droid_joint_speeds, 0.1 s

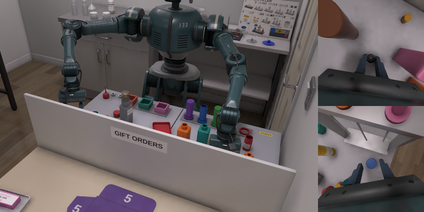R joints 94 54 -109 83 -89 53 9, 587 -320 51, 35 14 -93, 36 -93 0, 48. L joints 85 23 -106 29 -78 65 7, 679 325 16, 21 0 -98, 2 -100 0, 23. Torso joints 396. Base. Camera 1479 262 795, -81 -18 -56, -24 97 3

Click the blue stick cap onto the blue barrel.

[0.00, 0.01, 0.00, 0.01, 0.00, 0.00, 0.00, 0.56, 0.13, 0.08, -0.01, 0.18, -0.02, 0.08, 0.09, 0.87, 0.000, 0.000, 0.000, 0.00]
